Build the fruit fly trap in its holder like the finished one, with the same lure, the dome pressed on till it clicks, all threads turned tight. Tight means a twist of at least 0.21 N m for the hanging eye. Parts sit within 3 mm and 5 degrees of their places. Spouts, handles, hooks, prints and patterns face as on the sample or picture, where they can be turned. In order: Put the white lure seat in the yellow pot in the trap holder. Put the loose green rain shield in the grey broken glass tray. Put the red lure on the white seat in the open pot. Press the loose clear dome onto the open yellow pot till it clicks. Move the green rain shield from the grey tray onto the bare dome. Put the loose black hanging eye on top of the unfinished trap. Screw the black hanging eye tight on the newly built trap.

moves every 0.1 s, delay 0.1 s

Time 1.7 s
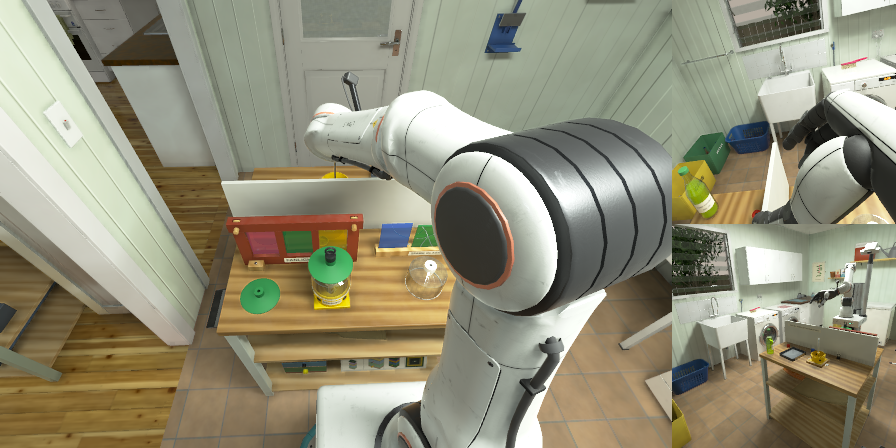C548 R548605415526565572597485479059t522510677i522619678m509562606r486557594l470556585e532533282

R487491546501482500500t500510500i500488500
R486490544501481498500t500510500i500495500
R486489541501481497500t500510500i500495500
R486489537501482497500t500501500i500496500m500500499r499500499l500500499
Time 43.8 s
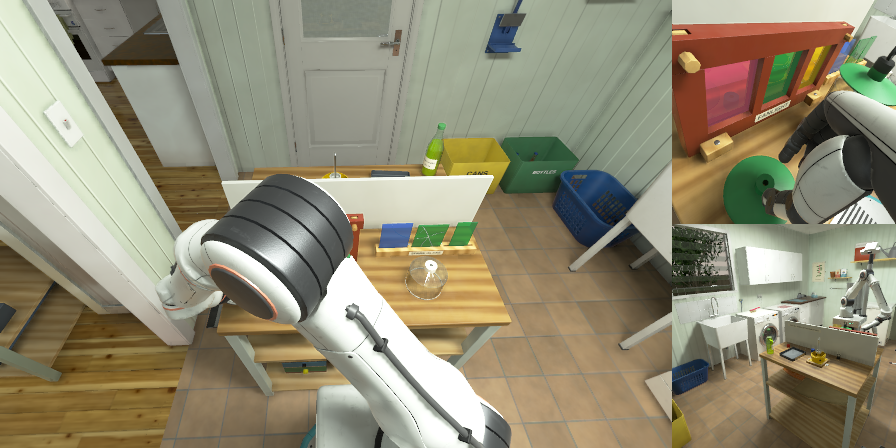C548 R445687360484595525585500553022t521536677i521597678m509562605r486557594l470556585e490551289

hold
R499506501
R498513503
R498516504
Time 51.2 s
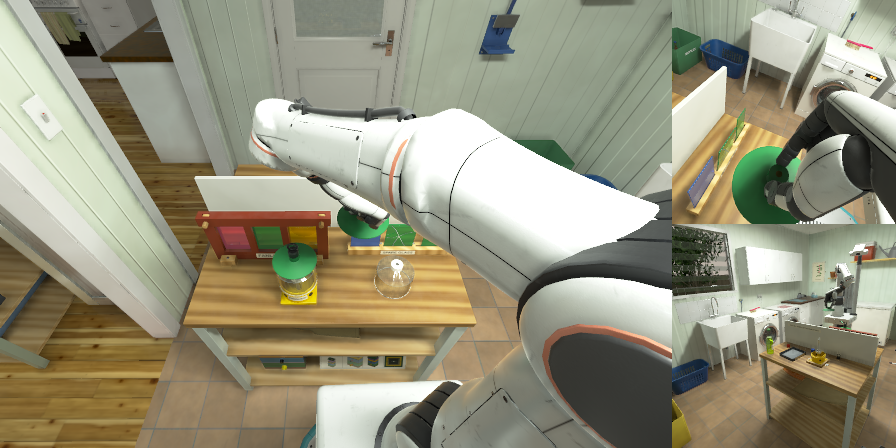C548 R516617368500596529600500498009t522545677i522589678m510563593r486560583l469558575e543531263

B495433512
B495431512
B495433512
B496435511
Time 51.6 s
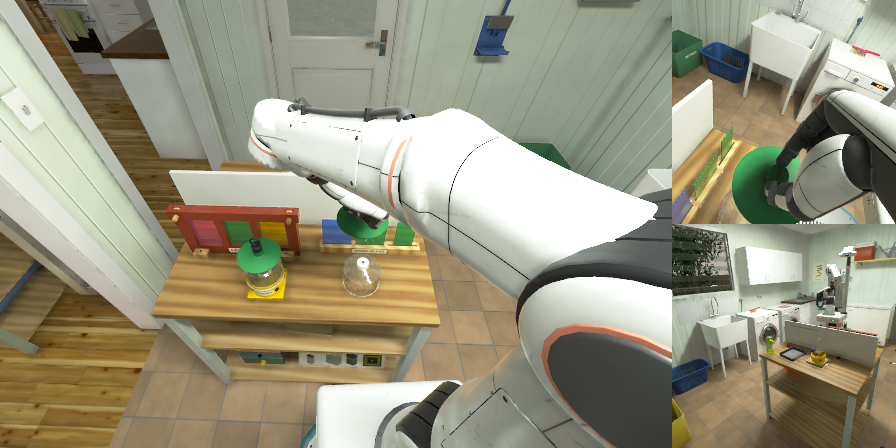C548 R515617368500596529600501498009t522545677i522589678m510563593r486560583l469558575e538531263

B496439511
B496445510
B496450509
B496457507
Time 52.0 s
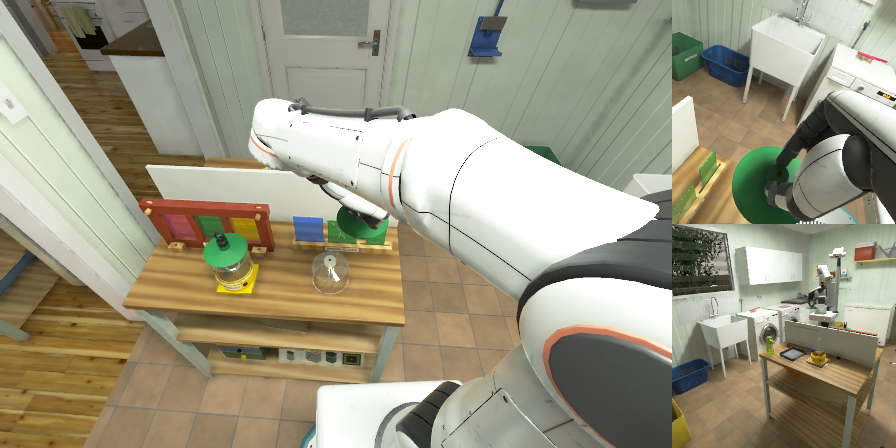C548 R515617368500596529600501498009t522545677i522589678m510563593r486560583l469558575e538531263

B497465506
B498473505
B499482504
B499491502
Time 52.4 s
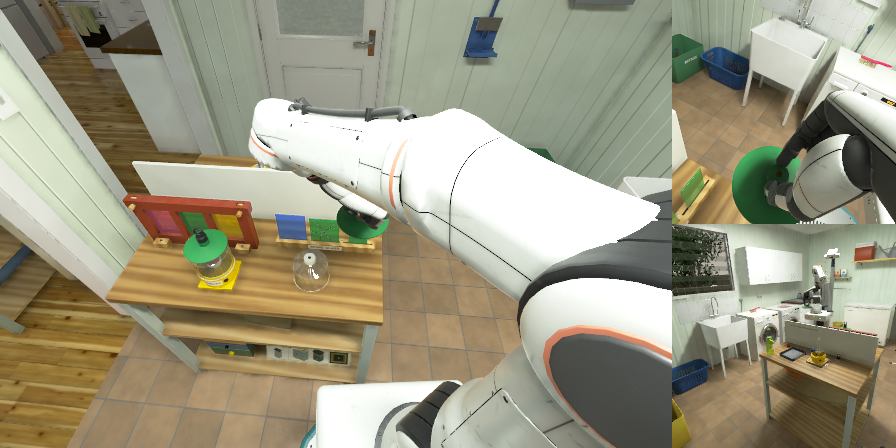C548 R515617368500596529600501498009t522545677i522589678m510563593r486560583l469558575e539531263

B501496501
B505492501
B510484503
B515476505
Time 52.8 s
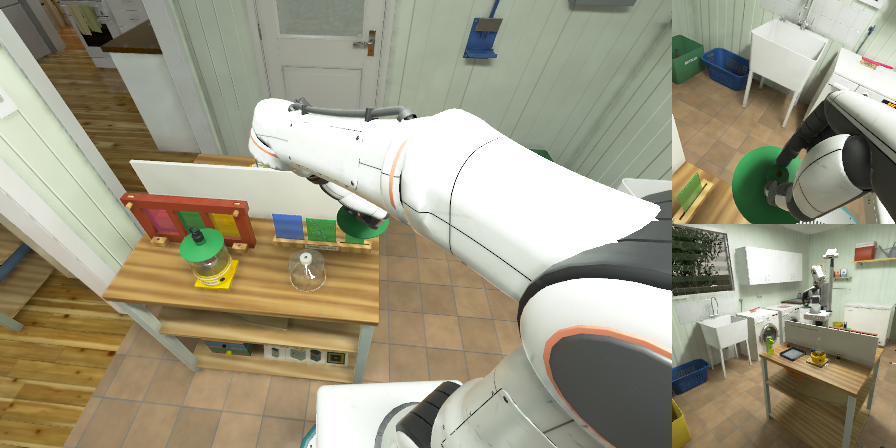C548 R515617368500596529600501498009t522545677i522589678m510563593r486560583l469558575e539531263

B520469507
B524463509
B527458510
B530453510
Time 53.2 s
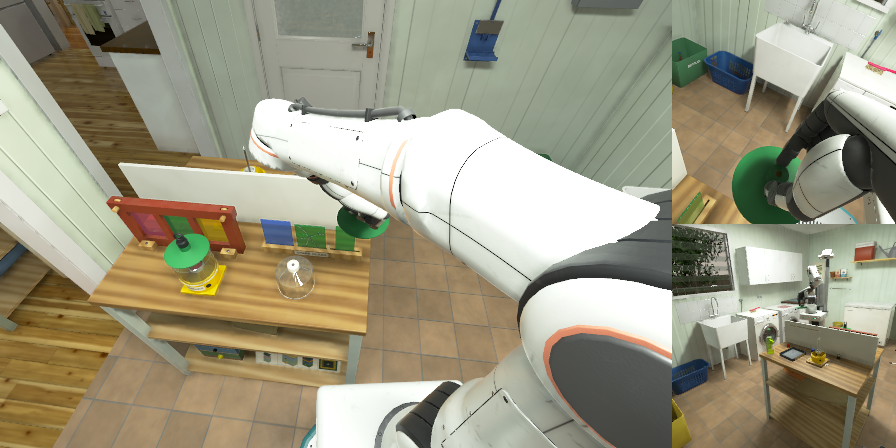C548 R516617368500596529600501498009t522545677i522589678m510563593r486560583l469558575e539531263

B533448511
B535445512
B537443513
B537443513
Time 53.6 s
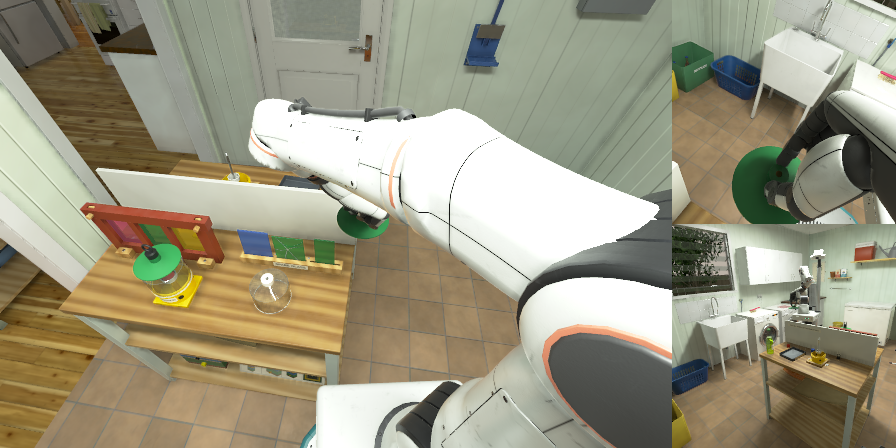C548 R515617368500596529600501498009t522545677i522589678m510563593r486560583l469558575e541531265

B537443513
B536443513
Rt500506498 B535445512
B534447512
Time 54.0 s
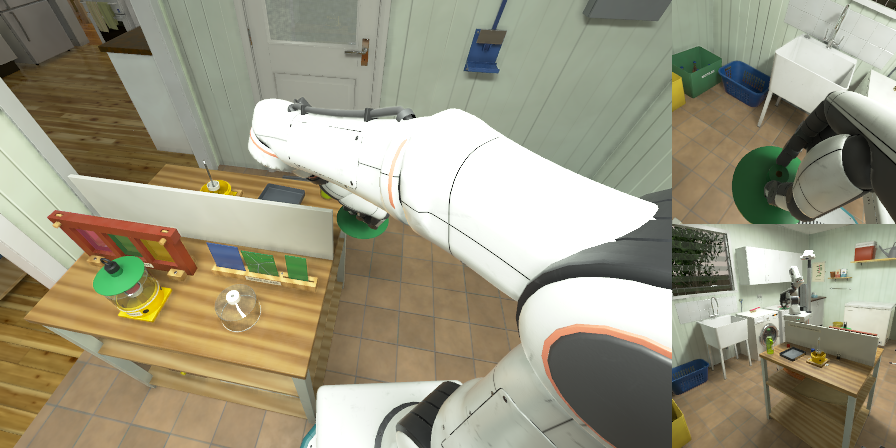C548 R515617368500596529600501498009t522545677i522589678m510563593r486560583l469558575e538531263

B532451511
B529456510
B525460509
B521467508
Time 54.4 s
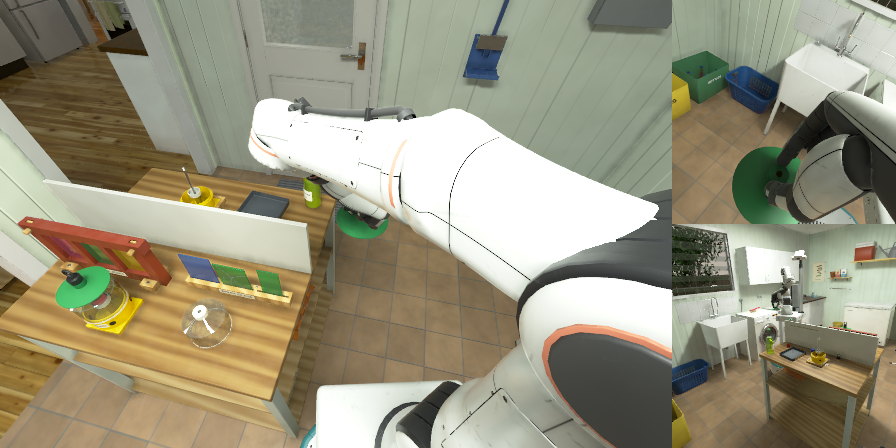C548 R515617368500596529600501498009t522545676i522589678m510563593r486560583l469558575e538531263

B517473506
B513480504
B508488503
hold
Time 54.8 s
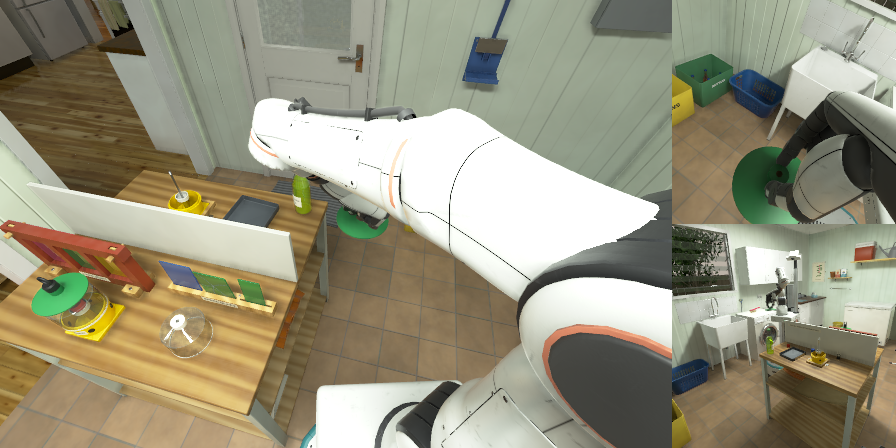C548 R515617367500596529600501498009t522545676i522589678m510563593r486560583l469558575e538531263

B504498501
B510495502
B519491504
B527488505
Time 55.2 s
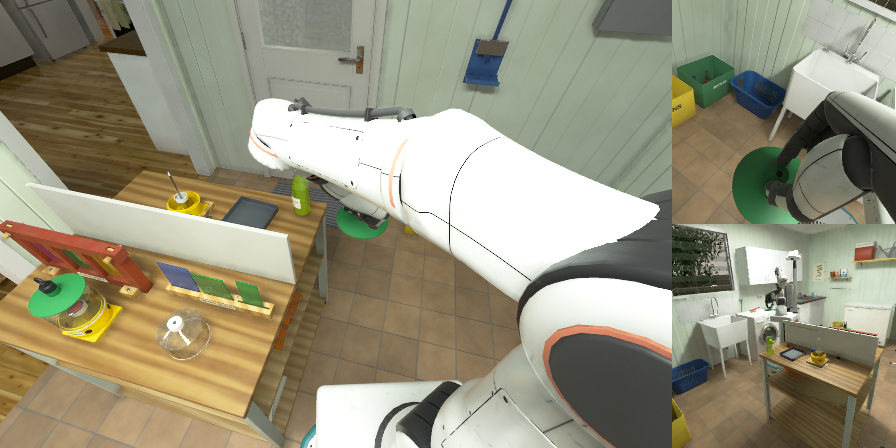C548 R515617368500596529600501498009t522545676i522589678m510563593r486560583l469558575e539531264

B535485507
B541482508
B547480510
B552478511
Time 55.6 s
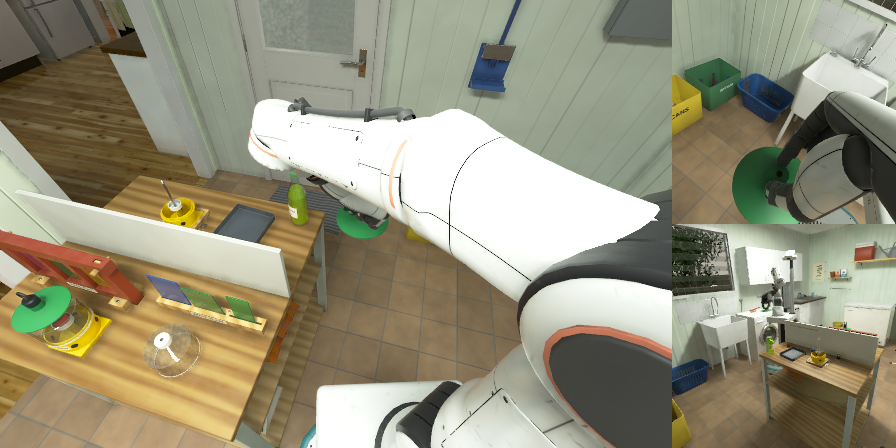C548 R515617368500596529600501498009t522545676i522589678m510563593r486560583l469558575e539531263

B556476512
B559474512
B562473512
B565473513
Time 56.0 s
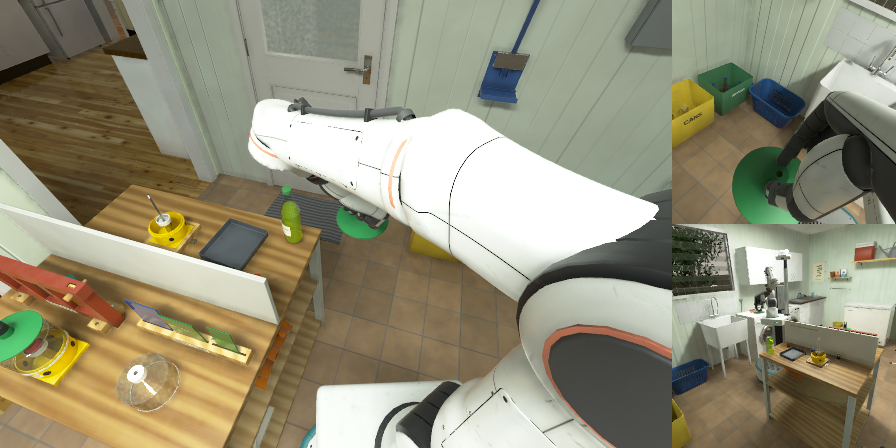C548 R515617368500596529600501498009t522545676i522589678m510563593r486560583l469558575e538531263

B564473513
B564473513
B562473513
B560474513
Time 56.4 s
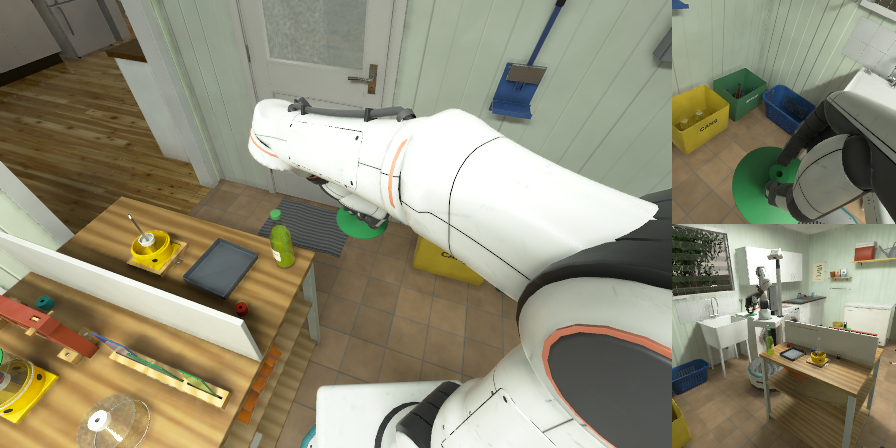C548 R515617368500596529600501498009t522545676i522589678m510563593r486560583l469558575e539531266

B557476512
B551478510
B545480509
B541483508
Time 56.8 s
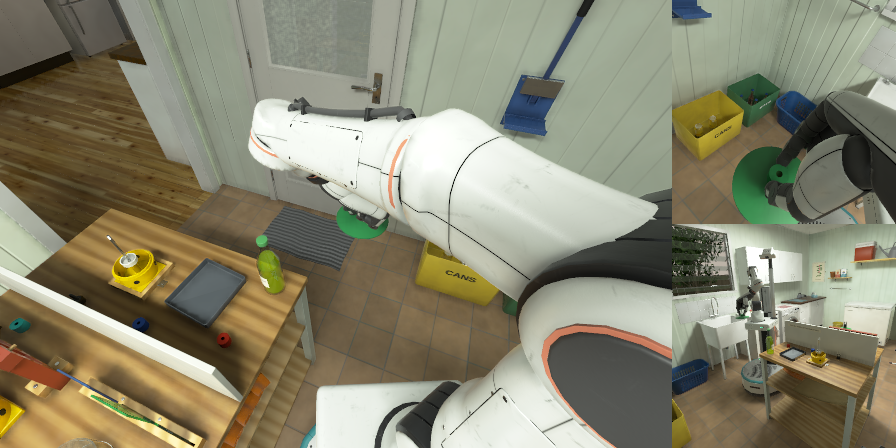C548 R515617367500596529600501498009t522545676i522589678m510563593r486560583l469558575e539531265

B535486507
B528488506
B519491504
B512494503
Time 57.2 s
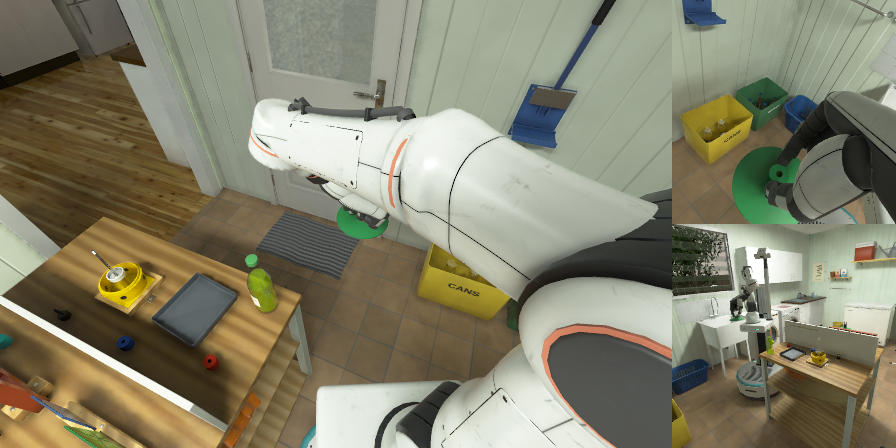C548 R515618367500596529600501498009t522545676i522589678m510563593r486560583l469558575e539531263

R500499498501500500500
hold
hold
hold
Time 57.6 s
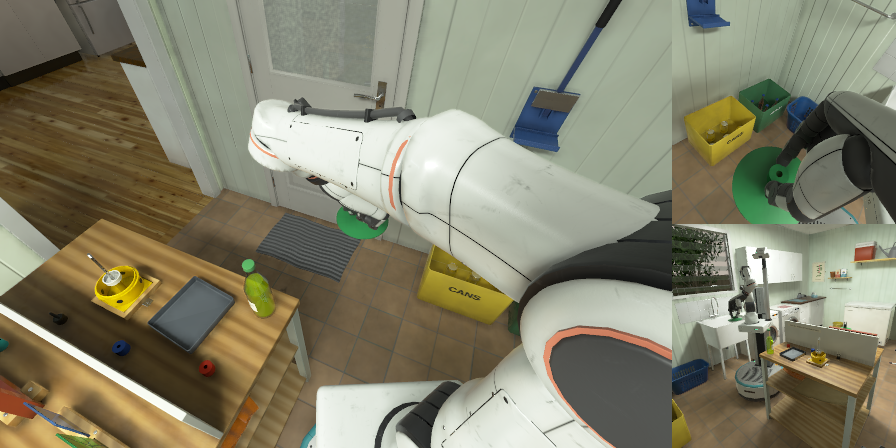C548 R515617367500596529600501498009t522545676i522589678m510563593r486560583l469558575e538531263

hold
B501500501
B504497505
B511491513
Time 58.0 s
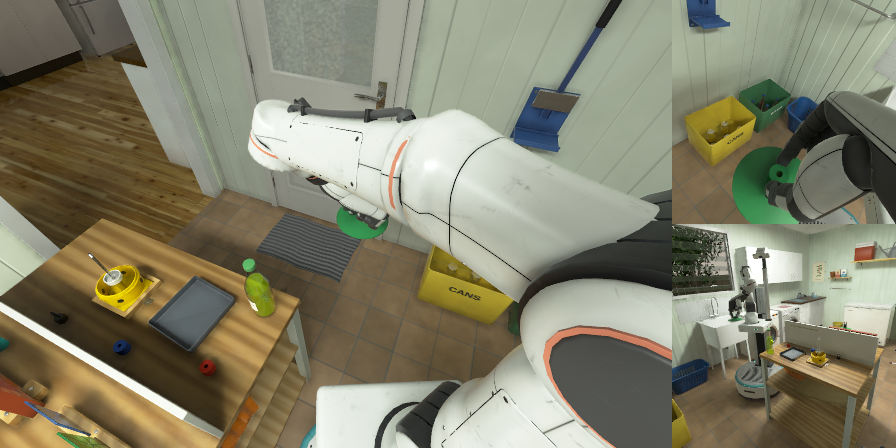C548 R515617368500595530600501498009t522545676i522589678m510563593r486560583l469558575e538531263

B518486523
B526481532
B532476540
B538472547
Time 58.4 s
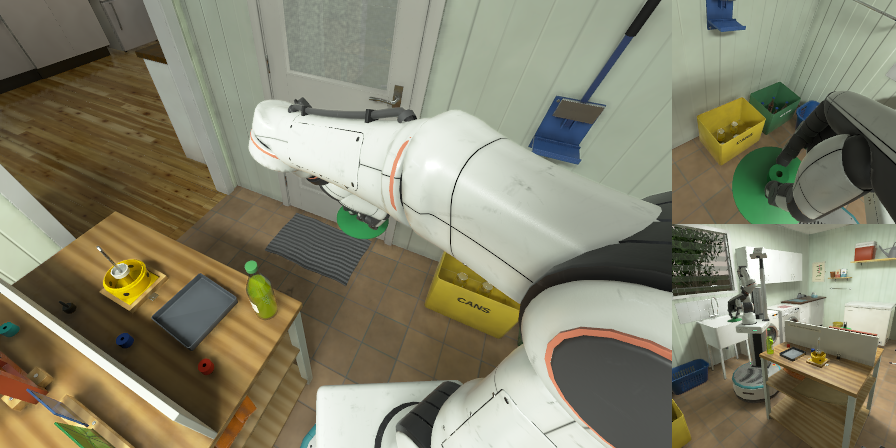C548 R515617368500595530600501498009t522545676i522589678m510563593r486560583l469558575e538531261

B543469553
B549466560
B552464564
B555462567
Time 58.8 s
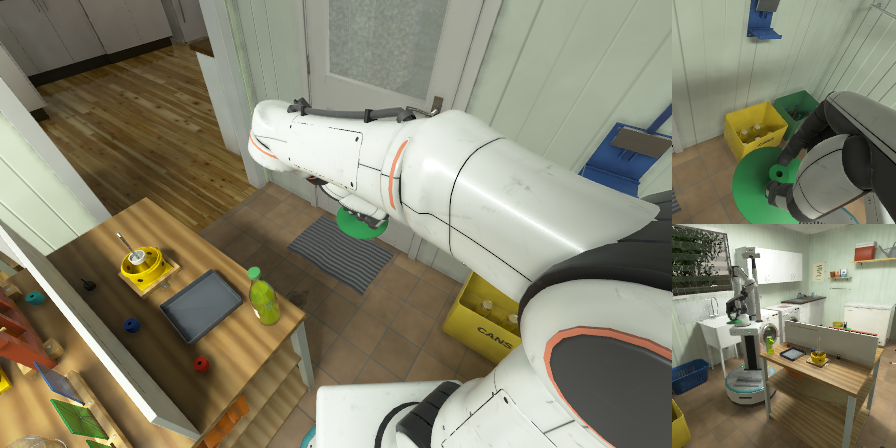C548 R515617368500595530600501498009t522545676i522589678m510563593r486560583l469558575e537531260

B557461569
B556461568
B556461570
B553463566
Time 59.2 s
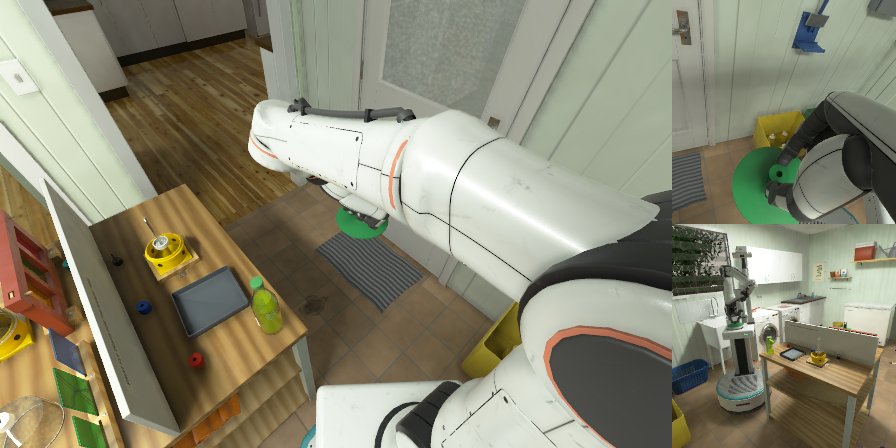C548 R515617368500595530600501498009t522545676i522589678m510563593r486560583l469558575e536531260

B552464564
B548466559
B543469554
B537473547
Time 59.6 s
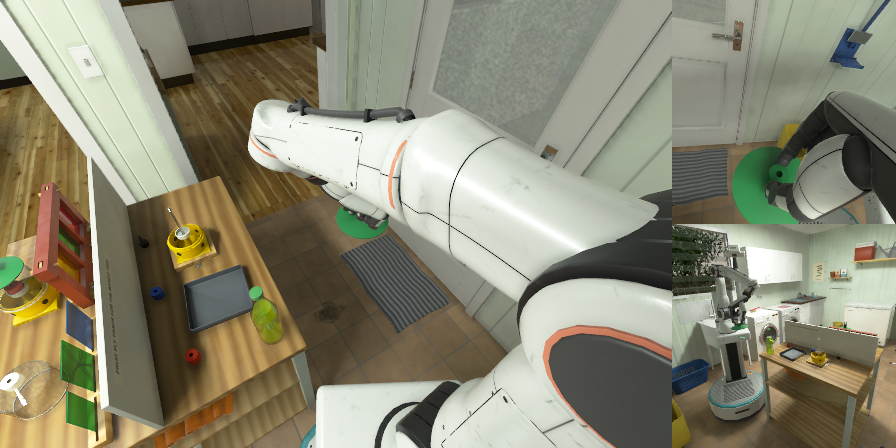C548 R515618368500596529600501498009t522545676i522589678m510563593r486560583l469558575e538531262

B533477541
B525482531
B519486523
B511491514
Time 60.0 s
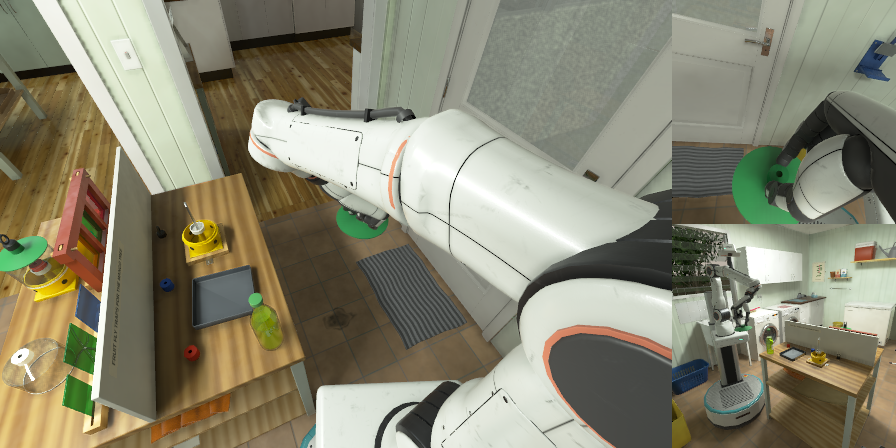C548 R515618367500596529600501498009t522545676i522589678m510563593r486560583l469558575e538531261

B505496507
B504496508
B510490519
B519483533
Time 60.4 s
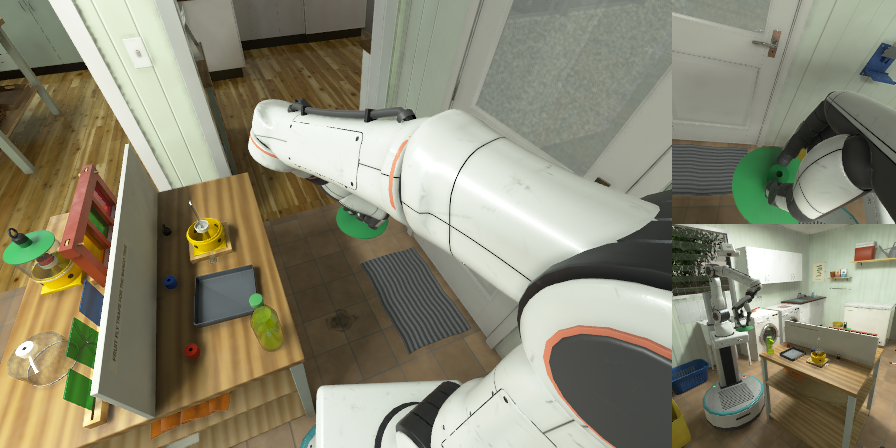C548 R515617368500595530600501498009t522545676i522589678m510563593r486560583l469558575e539531263

B527477545
B533473555
B538470564
B541468569
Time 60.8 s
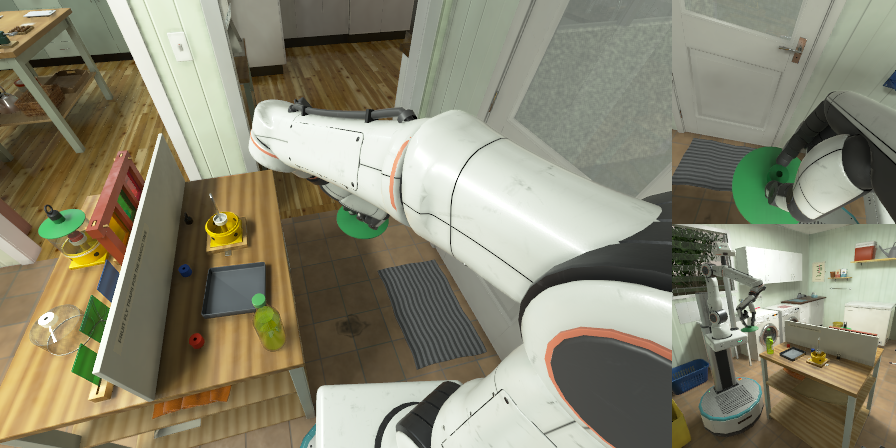C548 R515617368500595530600501498009t522545676i522589678m510563593r486560583l469558575e537531261

B543466574
B544465575
B542466572
B541467569
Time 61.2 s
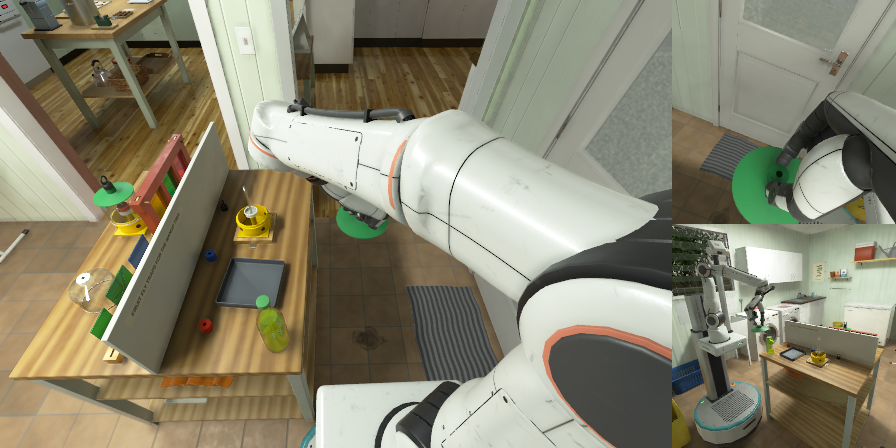C548 R515617368500595530600501498009t522545676i522589678m510563593r486560583l469558575e538531263

B537470562
B532474555
B525480544
B518485533
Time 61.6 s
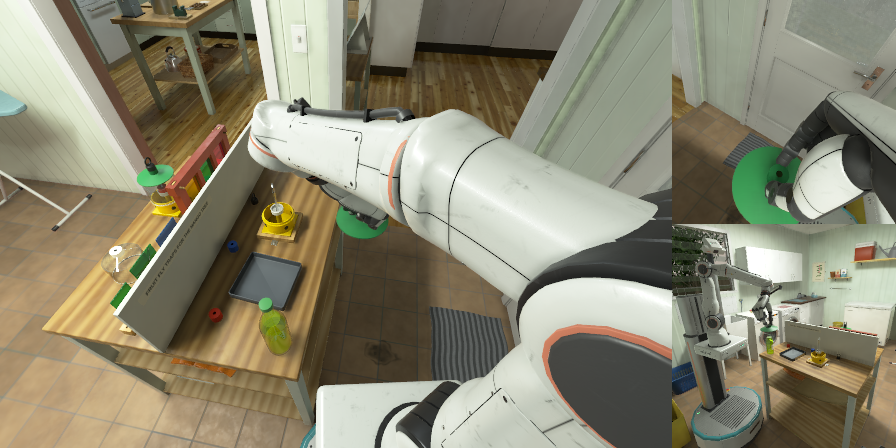C548 R515618368500596529600501498009t522545676i522589678m510563593r486560583l469558575e538531262

B511490520
B504496508
B503496508
B507491519
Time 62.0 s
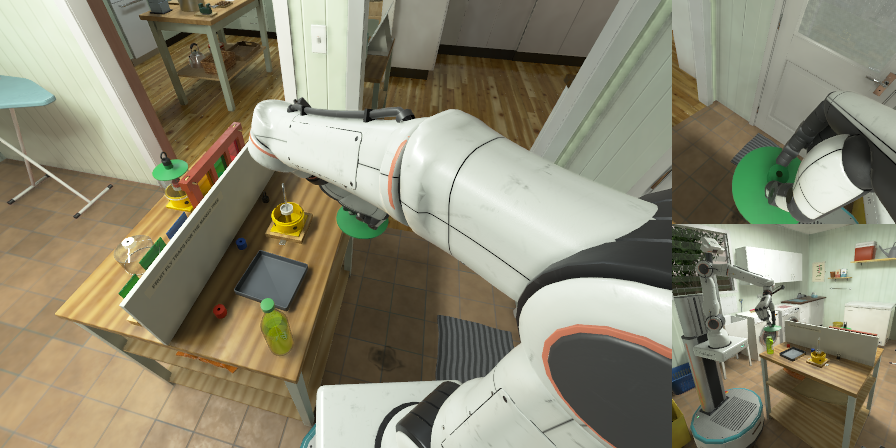C548 R515617368500596530600501498009t522545676i522589678m510563593r486560583l469558575e538531263

B513484532
B519479543
B523474554
B527470563
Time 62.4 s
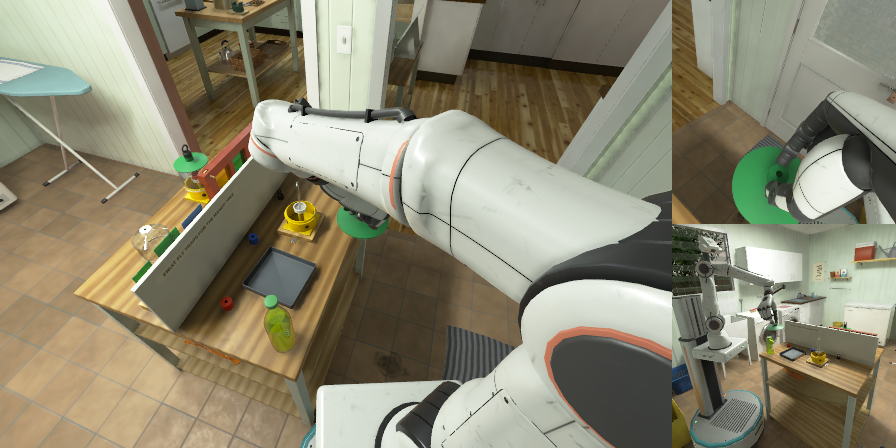C548 R515617368500595530600501498009t522545676i522589678m510563593r486560583l469558575e539531263

B529467569
B531467572
B532465576
B532465575
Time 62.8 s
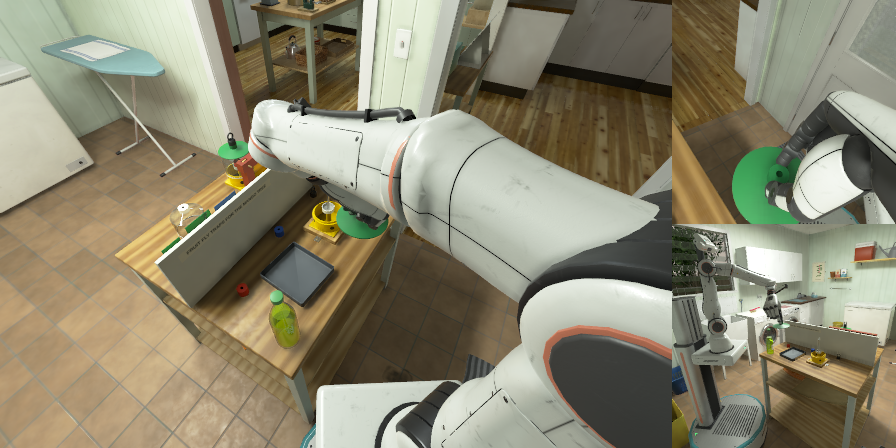C548 R515617368500595530600501498009t522545676i522589678m510563593r486560583l469558575e537531261

B531466574
B530468571
B527470565
B524474556
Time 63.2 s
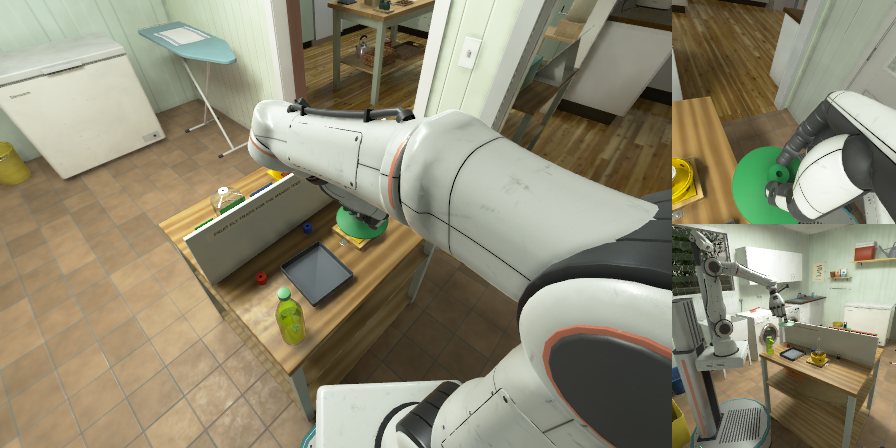C548 R515617368500596530600501498009t522545676i522589678m510563593r486560583l469558575e537531261

B519478547
B514483536
B510489524
B505495512
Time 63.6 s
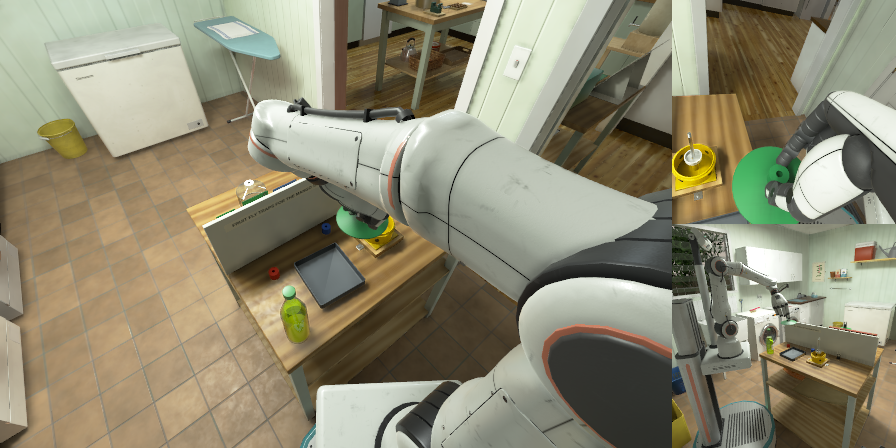C548 R515617368500596530600501498009t522545676i522589678m510563593r486560583l469558575e538531262

B502496507
B504489514
B509480527
B514471540
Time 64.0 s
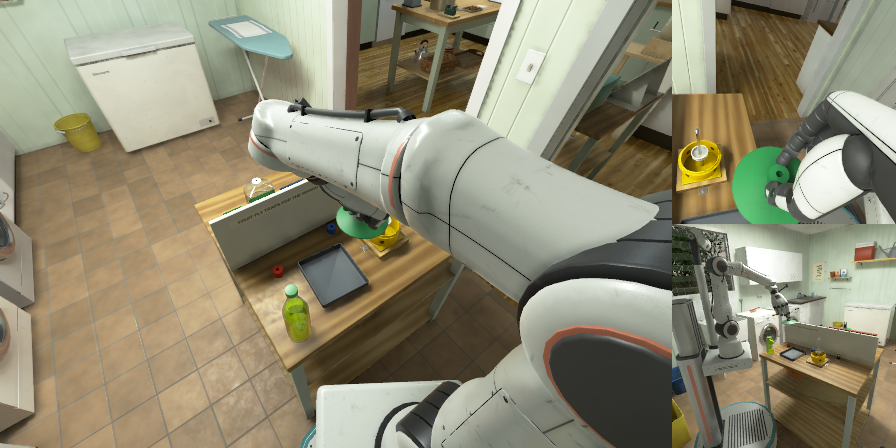C548 R515617368500595530600500498009t522545676i522589678m510563593r486560583l469558575e538531263

B517463552
B520456561
B524451569
B525450572
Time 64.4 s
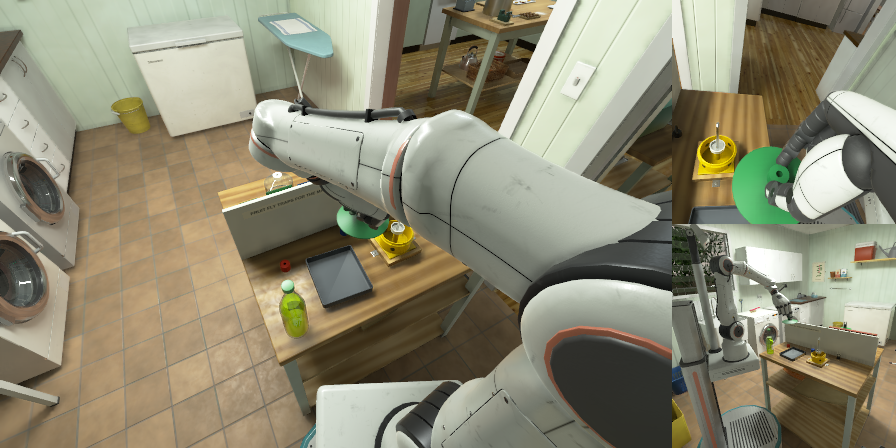C548 R515617368500595530600501498009t522545676i522589678m510563593r486560583l469558575e539531263

B526449573
B526448575
B524451570
B522456564
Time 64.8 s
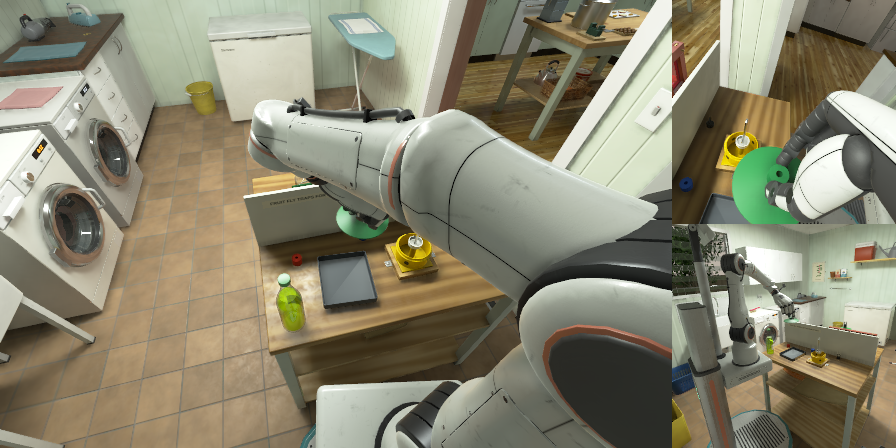C548 R515617368500595530600501498009t522545676i522589678m510563593r486560583l469558575e536531262

B519461557
B515467547
B511475535
B507484523
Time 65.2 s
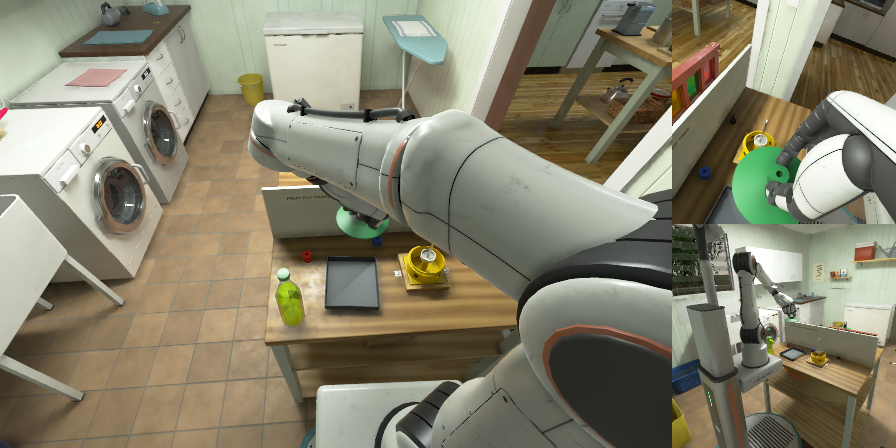C548 R515617368500596530600501498009t522545676i522589678m510563593r486560583l469558575e537531262

hold
hold
hold
hold
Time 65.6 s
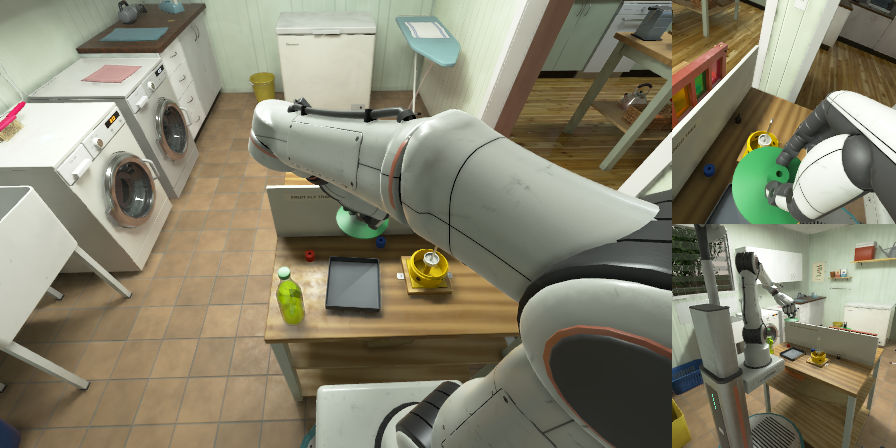C548 R515617368500595530600501498009t522545676i522589678m510563593r486560583l469558575e539531263

hold
R501507500500502500500
R500516501500505500500
R499529503500508500500
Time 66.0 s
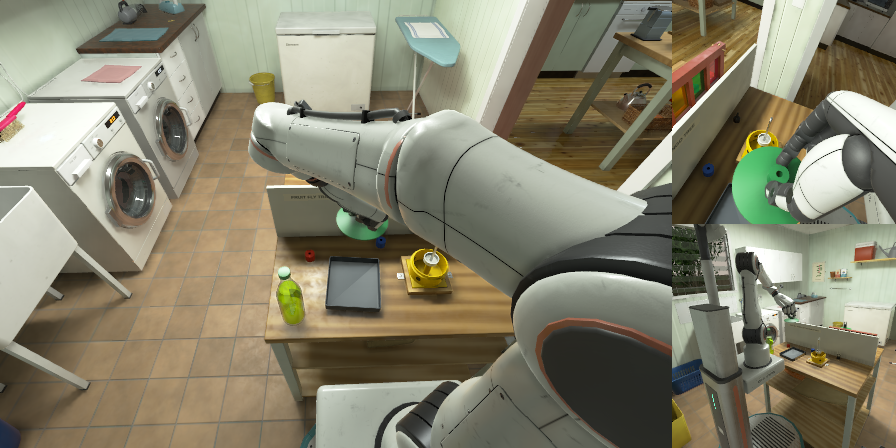C548 R515621368501595530600501494009t522545676i522589678m510563593r486560583l469558575e537531265

R499540504499511500500
R499547504499513500500
R498551505500514500500
R498552505500514500500
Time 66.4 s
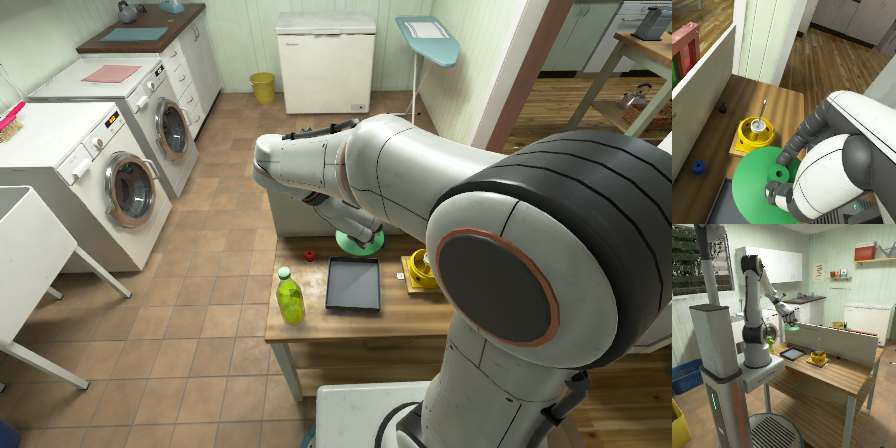C548 R514641370507596528597500475009t522545676i522589678m510563593r486560583l469558575e527533280

R499552505499514500500
R499553504499514501500
R499552504500514501500
R499549504500512501500
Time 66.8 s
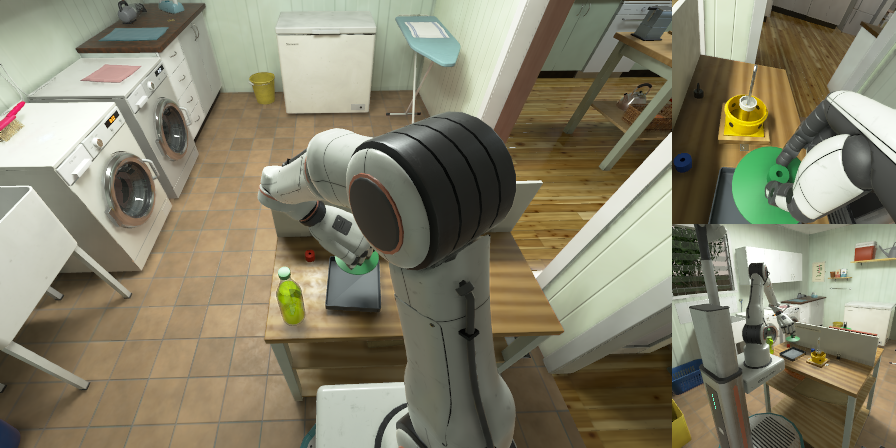C548 R514662372513596525590499457009t522545676i522589678m510563593r486560583l469558575e519540294

R499548503500510501500
R500544502500506501500
R501539501500503501500
R501533499
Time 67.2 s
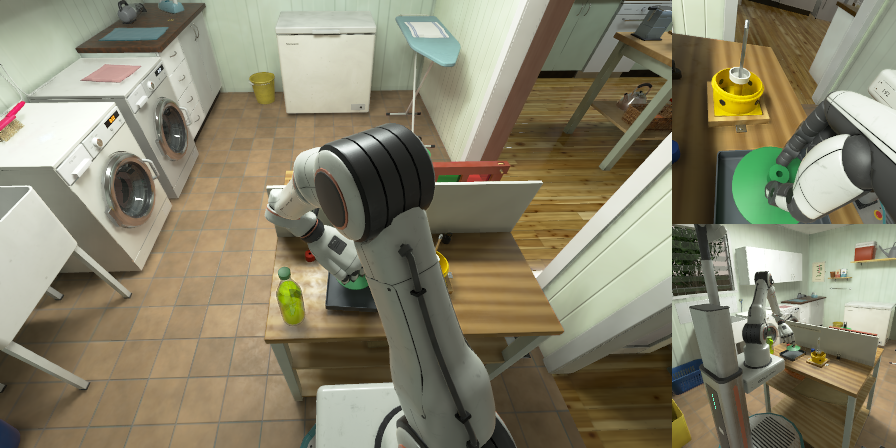C548 R513685374517596523583498444009t522545676i522589678m510563593r486560583l469558575e509553312

R501528499
R500519499
R500512499
R501507498
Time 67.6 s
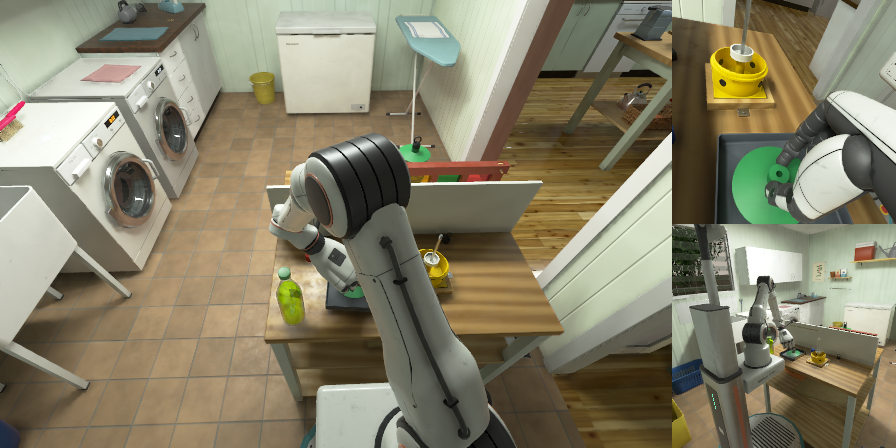C548 R513695374517596523583499444009t522545676i522589678m510563593r486560583l469558575e507557316

R501506499
hold
R501501499t501505499
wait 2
Rt500503500i500495499
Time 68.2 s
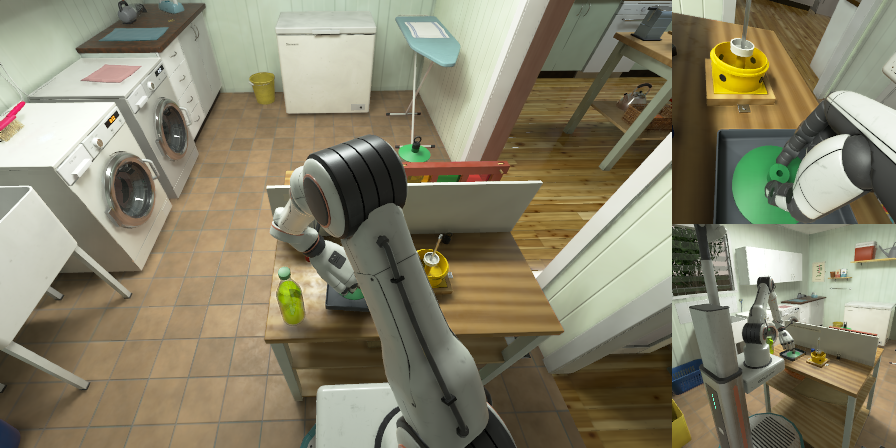C548 R513697374516596523583499444010t522545677i522589678m510563593r486560583l469558575e506558317

Rt500501500i500498500
Rt500499500i500501500
Ri500501500
Rt500498500i500502500
Rt500498500i500503500
Rt500495500i500505500m500499502r500499502l500499502
Ri500503500m499501504r500500504l501498504
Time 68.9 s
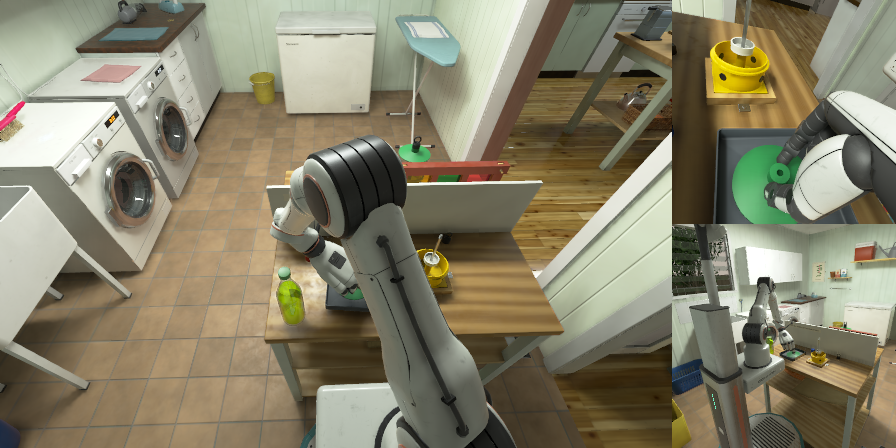C548 R513697374516596523583499444013t522543677i522592678m510563593r486560583l469558575e506558317

Rm499502506r500501505l501497504
Rm499502505r500501505l501498504
Rt500499500m500500503r500500503l500500502
Rm500500503r500500503l501500503
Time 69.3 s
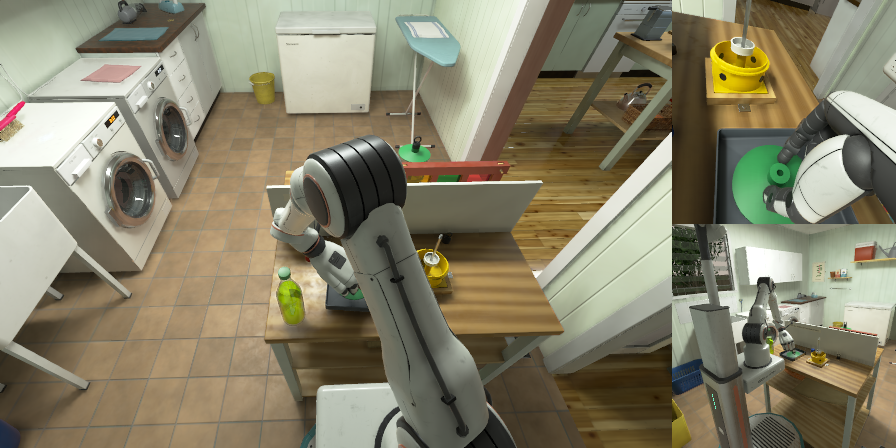C548 R513697374516596523583499444019t522539676i522595679m509564599r486560589l470554580e506558317

R501497499i499500499r500499502
R501491499m500500503r500499502l501500502
R501484499i499500500l500501502
R501474500m500499502r500499501
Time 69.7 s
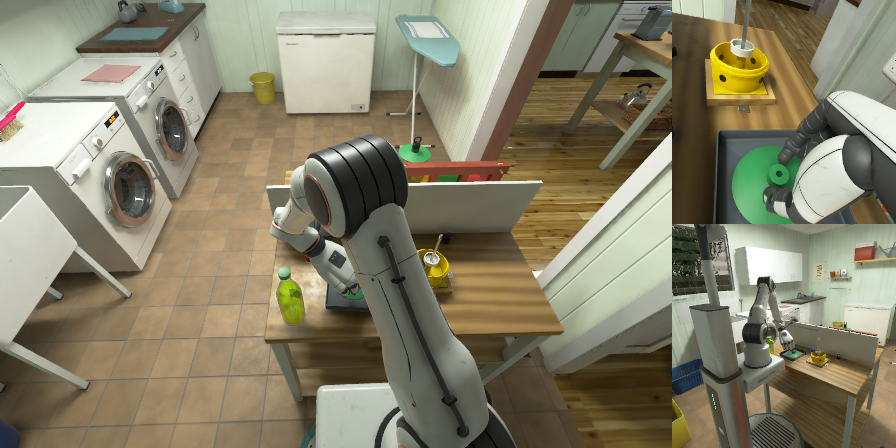C548 R513695374516596523583499444020t522538676i522595678m509564602r486559591l470554583e507557316

R499466501500499500500t500496500i500503500r500499501
R489466505500496500500t500495500i500503500m500499502r500499501
R478470510501493500500r500499501
R468482515502489499500m500499501r500499501
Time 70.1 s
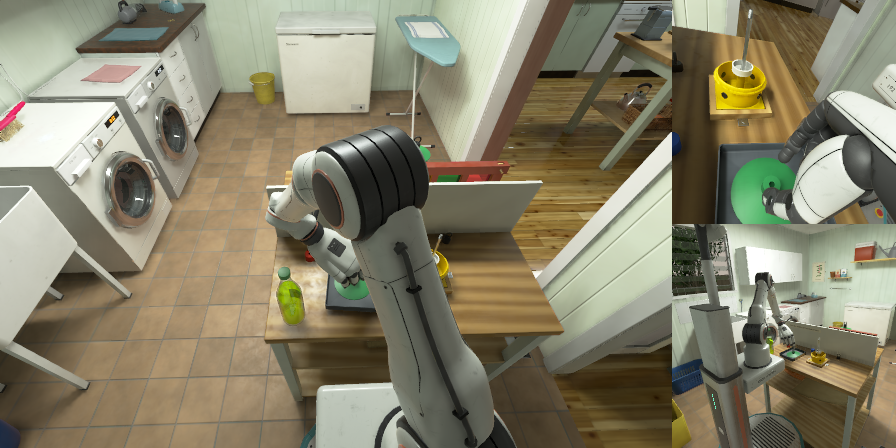C548 R511683375515596523585500447023t521535676i522598678m509563604r486558593l470555584e509551310

R460494519503486499500
R456500522503484499500
R457500522503484500500
R456500521503484501500
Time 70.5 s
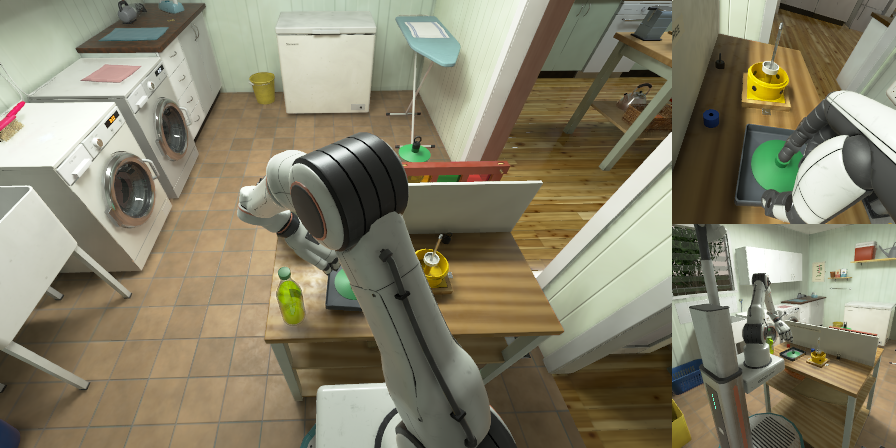C548 R495678383511595529593500464025t521534676i522599678m509562605r486557594l470555584e503553309

R460503520503485501500
R474514515502490500500
R491525510502496501500
R500525507501498501500
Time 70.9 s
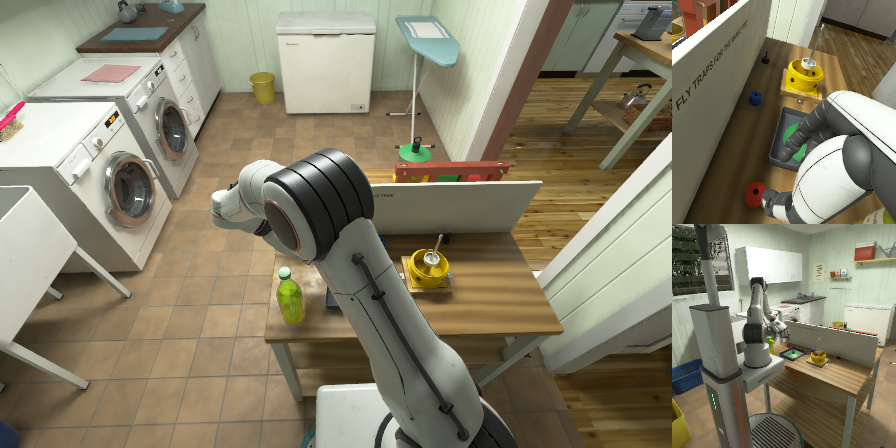C548 R478680391506594533599500483025t521534676i522599678m509562605r486557594l470555584e496559310

R502517504
R501508502
R501502500501500501500
hold
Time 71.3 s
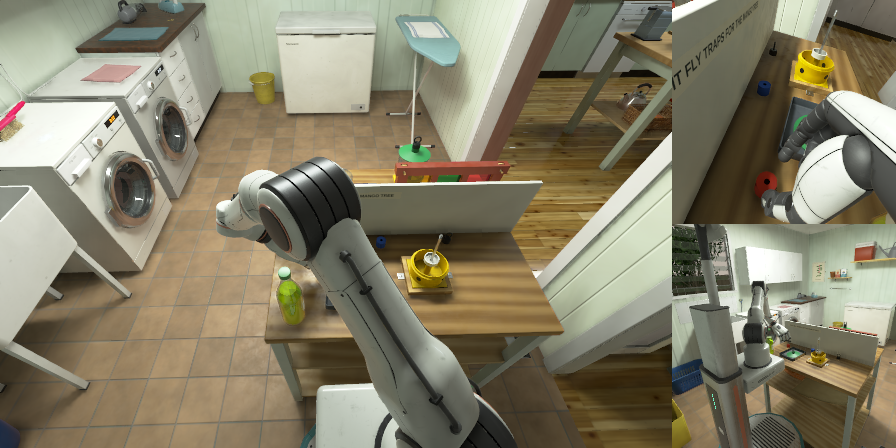C548 R478689394505594534599500485025t521534676i522599678m509562605r486557594l470555584e493564314

hold
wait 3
R501498498
hold
hold
